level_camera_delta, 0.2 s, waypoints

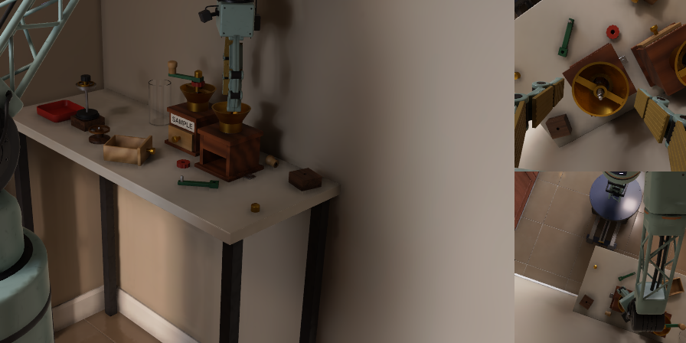R -36 579 1757, 0 100 0, -13 0 99, 118. Camera 778, 2 41 91, 100 -5 0

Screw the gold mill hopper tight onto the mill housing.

R500507500500422500500
